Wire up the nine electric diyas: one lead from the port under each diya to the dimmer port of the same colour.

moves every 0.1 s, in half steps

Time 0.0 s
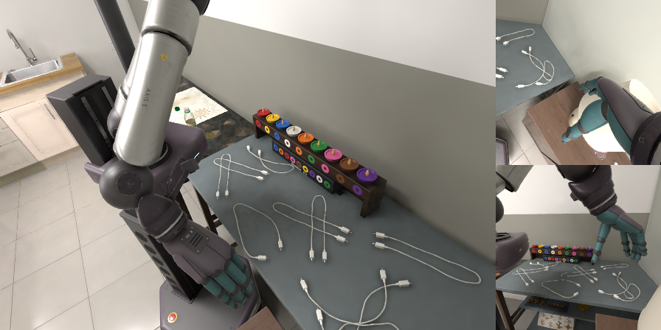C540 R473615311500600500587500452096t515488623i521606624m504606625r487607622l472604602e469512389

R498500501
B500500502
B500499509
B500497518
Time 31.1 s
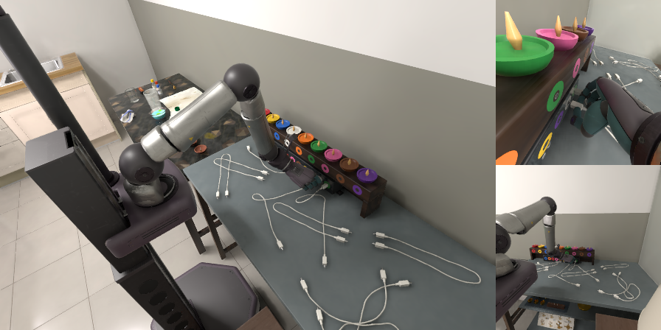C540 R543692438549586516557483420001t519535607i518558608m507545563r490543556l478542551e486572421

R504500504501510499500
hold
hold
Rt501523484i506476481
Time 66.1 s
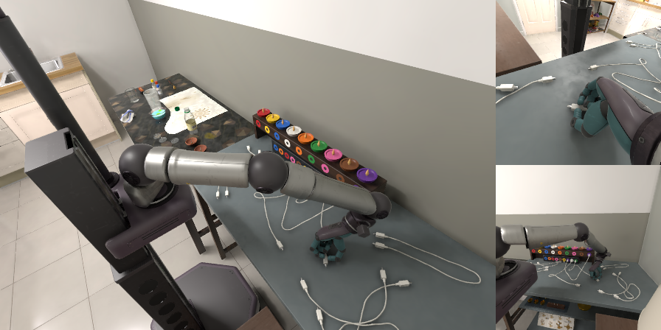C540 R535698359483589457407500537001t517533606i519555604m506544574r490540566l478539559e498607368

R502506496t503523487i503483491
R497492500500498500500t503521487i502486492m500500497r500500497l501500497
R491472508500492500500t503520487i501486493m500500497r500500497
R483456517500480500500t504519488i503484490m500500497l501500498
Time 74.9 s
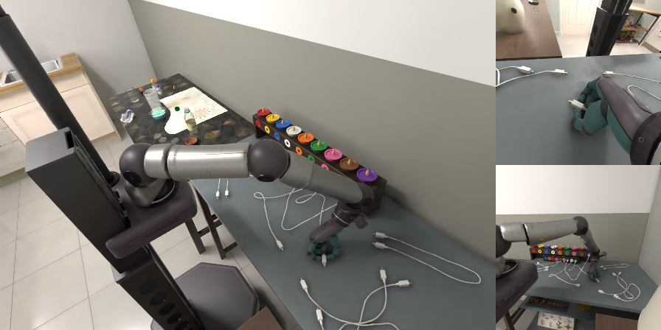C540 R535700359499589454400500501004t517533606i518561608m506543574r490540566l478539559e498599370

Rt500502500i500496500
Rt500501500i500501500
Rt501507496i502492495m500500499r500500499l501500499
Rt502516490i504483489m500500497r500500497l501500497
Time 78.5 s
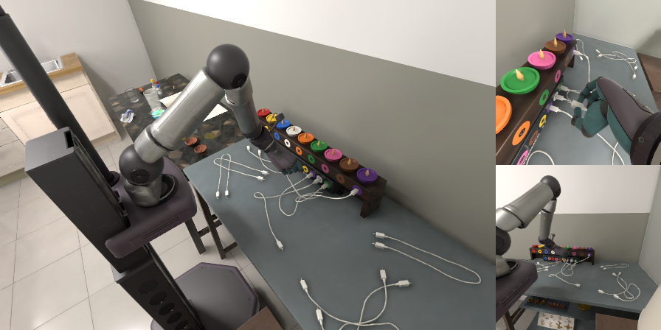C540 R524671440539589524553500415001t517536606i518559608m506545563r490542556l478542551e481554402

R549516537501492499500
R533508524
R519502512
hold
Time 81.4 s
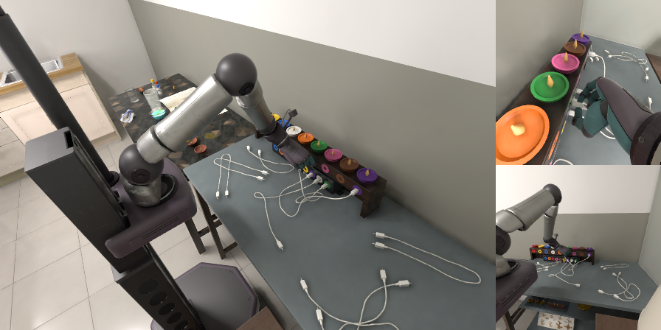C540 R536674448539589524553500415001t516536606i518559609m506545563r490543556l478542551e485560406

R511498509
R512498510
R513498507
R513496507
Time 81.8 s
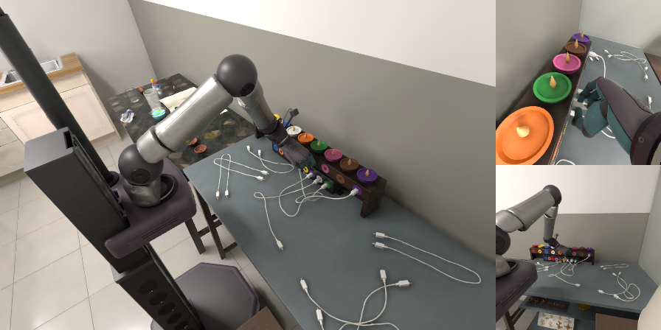C540 R537674449539589523551500414001t516536606i518559609m506545563r490543556l478542551e485561407

hold
R513498507501500499500
R511498506
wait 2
R508498503
R504498502t504518490i504481487
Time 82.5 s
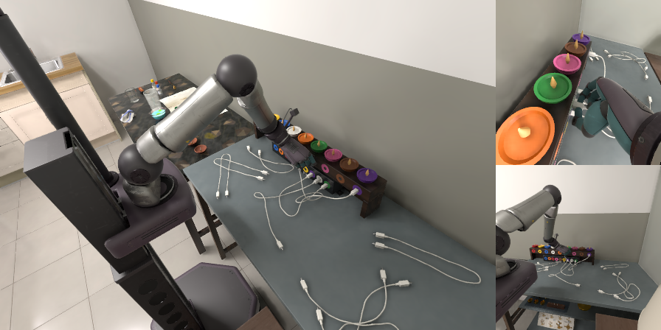C540 R537674449539589523551500414001t516536606i518559609m506545563r490543556l478542551e485562407

R501498499t501506497i501493496
R499498499500500500500t500499500i500501500
R497498497t500497500i500503500
R496498496t500496500i499504500
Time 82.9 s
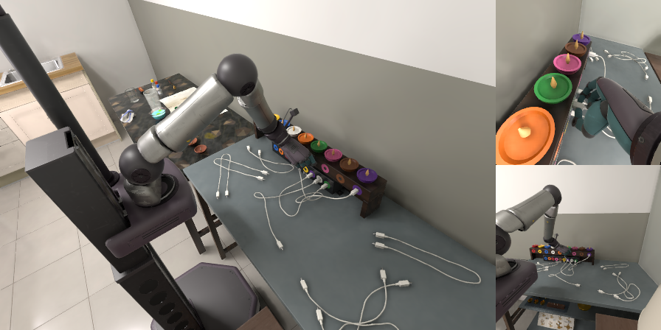C540 R538674449539589523551500414004t516534606i518561609m506545563r490543556l478542551e485561407

R494496494
R494494494t501499500i500502500m500499503r500499502l500499501
R493490496m500499506r500498506l500499503
R492488494m500500507r500498506l500499503
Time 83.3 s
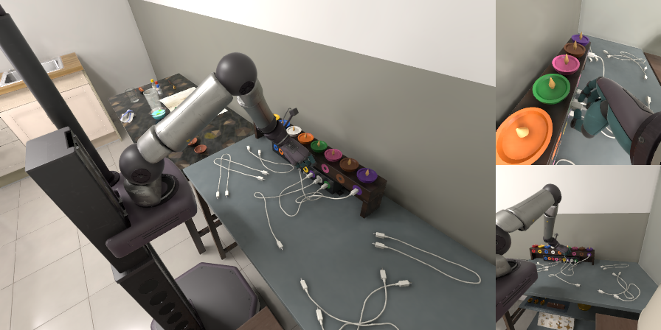C540 R537673449539589523551500414006t517532606i518563609m506544567r490541560l478541553e485560406

Ri500500499m500500506r500498504l501499506e484484515
Rt501499500i500499499m500500505r500500504e471474539
Rm500500504l500499504e459470558
Rr500500503e454472568
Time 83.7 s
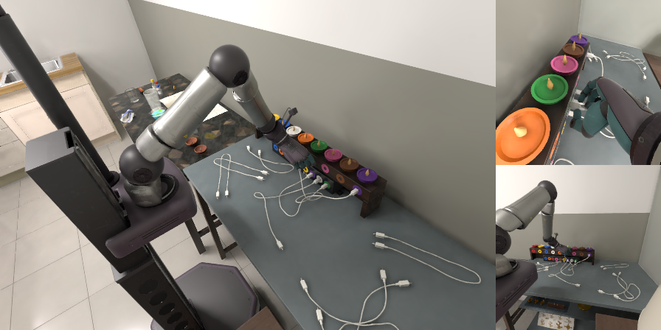C540 R536672448539589523551500414007t517531606i518563608m506544573r490540564l479539559e481557411

Re450474569
Re450478569
Ri500501500l501500501e449484568
R489488491e452478548
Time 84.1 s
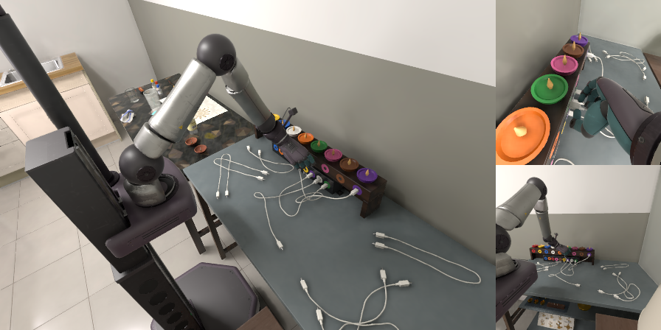C540 R536672448539589523551500414007t517531606i518563608m506544574r490540566l479539559e472553422

R476472481e456468520
R462462457500496500500t500499501
R454462428500488500500
R457474397500478500500
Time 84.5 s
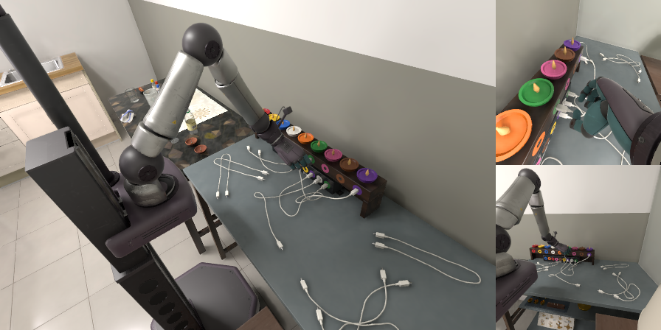C540 R531668443539589524553500415008t517530607i518564608m506544574r490540566l479539560e465546422

R467486372500468500500
R476500358500460500500
R480508354500458500500e520478396
R481514355501456501500e533488369
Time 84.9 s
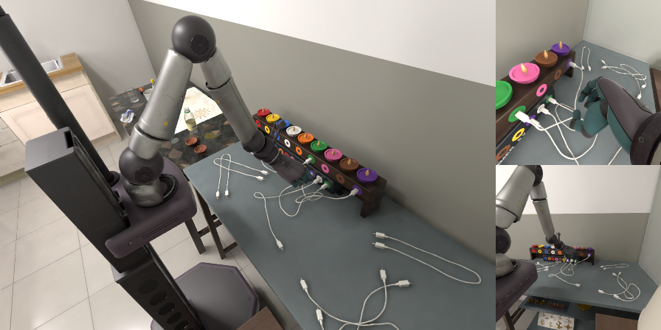C540 R527666422534589531568499427008t517530607i518564608m506544574r490540566l479539560e463539411

R483516357501456501500e535498345
R481518358501456501500e527506328
R481520355500454500500e516516314
R483522354501454499500
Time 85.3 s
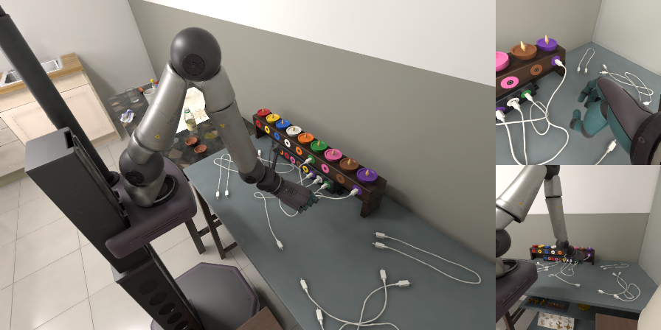C540 R524669399525589538584500446008t517530607i518564608m506544574r490540566l479539560e469539384

R484526352501452499500
R483528351501452499500
R484530358501456499500
R484528367501460499500
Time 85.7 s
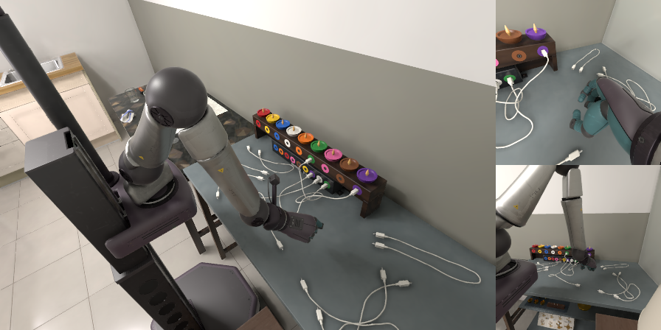C540 R522675373513588545596500472008t517530607i518564608m506544574r490540566l479539560e464545352

R486528375499464499500e436554362
R486530375499464499500e467546416
R486534375499462499500e504544458
R484542372500460500500
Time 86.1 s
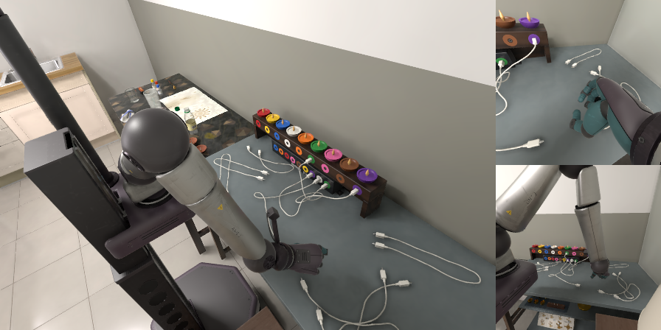C540 R520680352505588547600499492008t517530607i518564608m506544574r490540566l479539560e457553334

R481548369499458501500
R480554386500462503500
R481558416500468503500
R486556453500478503500
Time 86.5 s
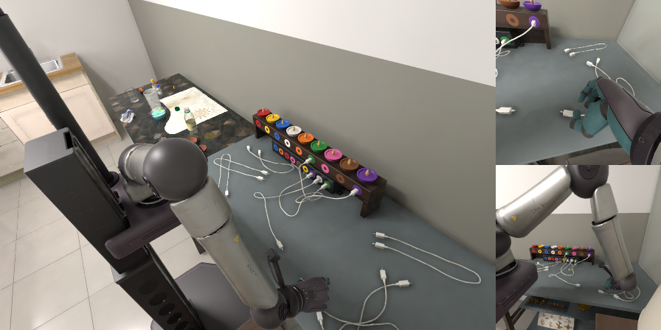C540 R517688335494588547599500512008t517530607i518564608m506544574r490540566l479539560e463564330

R491546484
R494530500
hold
R498504504499500499500
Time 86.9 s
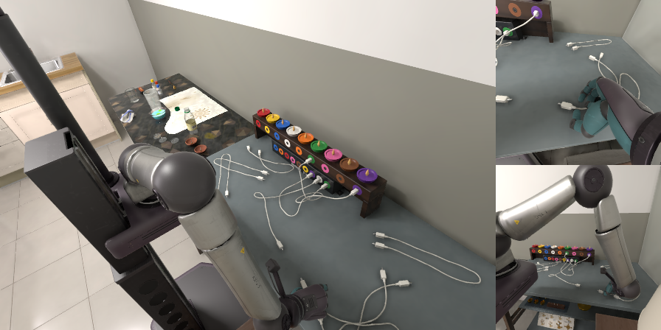C540 R516693334492588547599500515008t517530607i518564608m506544574r490540566l479539560e465570328

hold
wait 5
R500500503
hold
hold
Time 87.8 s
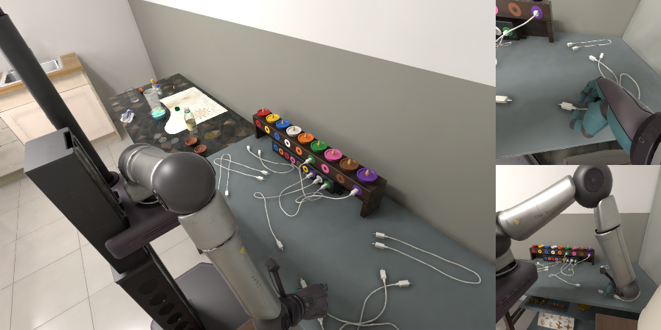C540 R516694334493588546599500515008t517530607i518564608m506544574r490540566l479539560e465570328

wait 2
R497498506500498500500
R498500510500496500500
R498504518e500504497
R497512523500494500500
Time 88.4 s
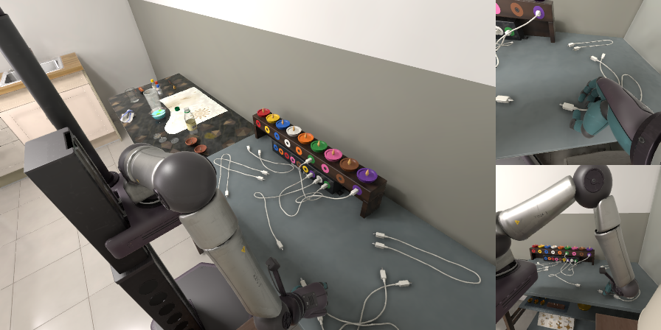C540 R516694335492588546599500516008t517530607i518564608m506544574r490540566l479539560e465570328

R495518527
R495524524500496500500
R497524520
R497522514t500505500i500495500
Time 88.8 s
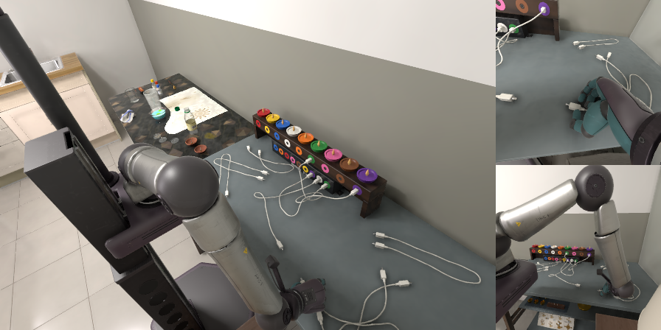C540 R516697339491588546598500519008t517530607i518564608m506544574r490540566l479539560e466573327

R497516508
R498510504i500495500
Ri501495500
Rt501502498i501496498l500500499
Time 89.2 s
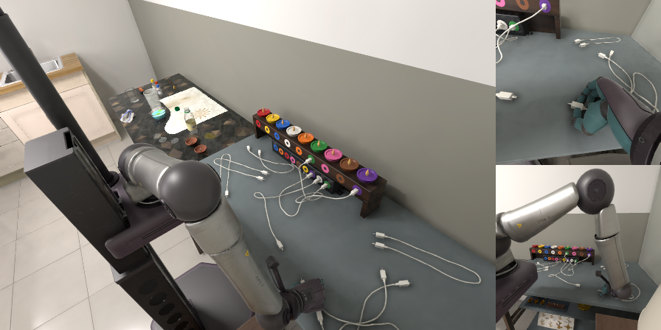C540 R516699340491588546598500519002t518534607i518559608m506544574r490540566l479539560e466574327

Rt502512492i503488492m500500498r500501498l500500498
Rt502520486i504481485m500500497r500500497l500500497
R499494501t502522485i503479484m500500497
R499484501t502523485i502477484m500500497r500500497l501500497
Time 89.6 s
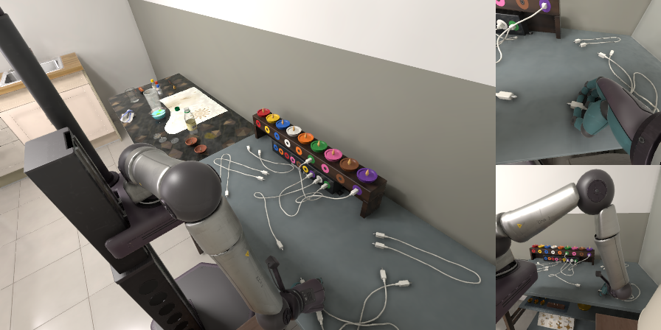C540 R516700340491588546598500519001t518535606i520558607m506544571r491540563l479539557e466574327

R494464503500498500500m500500497r500500497
R489442505m500500497l501501498e484450515
R477422516500494500500t504523484i505477482m500500497r499500497l500500498e474430522
R464410526500492500500
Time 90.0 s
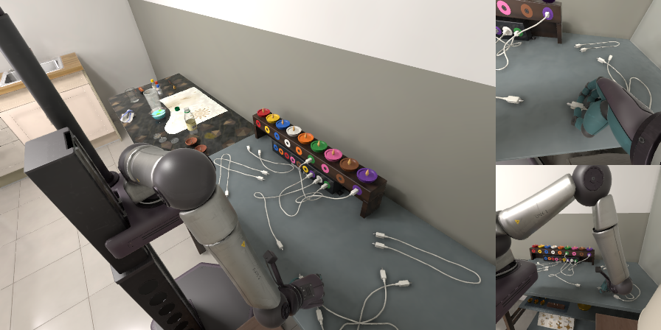C540 R515692341490588546598500520001t517535606i519558609m506544567r491540560l479540554e464568329

R454404538500490500500m500500497r500501497l500500498
R446402545500490500500
R446402551500490500500m500500497l500501498
R446402554500490500500e450412555
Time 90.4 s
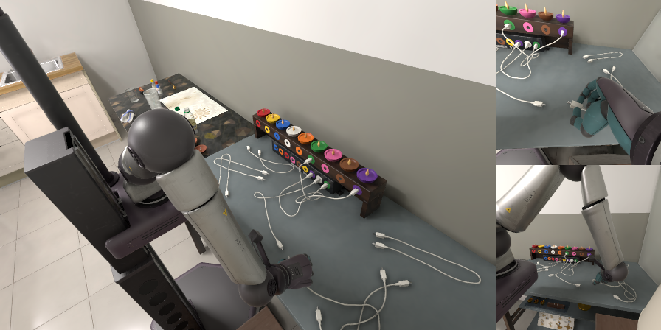C540 R508678346488588545597500525001t519535607i518558609m506544565r491541557l479540552e458552336

R449402557m500501498r499501499l500501499
R450402558501494501500
R450402558501494501500
R452402560t501524483r500502499l500501500
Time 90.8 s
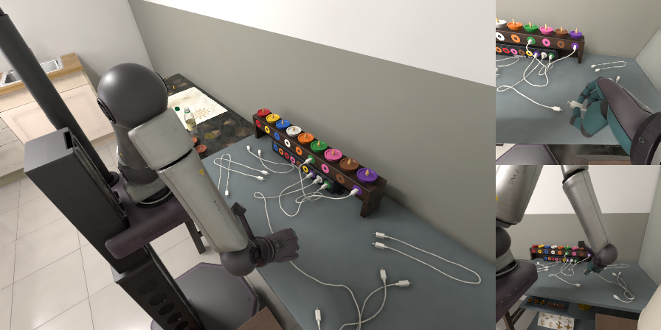C540 R499660356486589544596500529001t520535607i518558608m506545562r490542556l478541551e449538347

R453402558501496499500
R456406558500496500500
R469418566500500500500
R485436572501506501500
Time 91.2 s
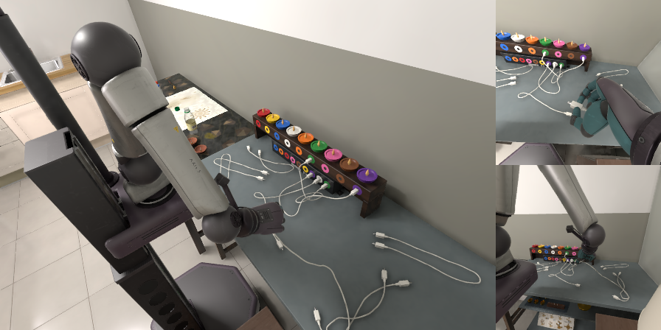C540 R492645366486589544595500531001t519535607i518558609m506545562r490543556l478542551e438527362

R513460584503516500500e455472557
R537482592501524501500
R554498598500528500500
R560506601500532500500
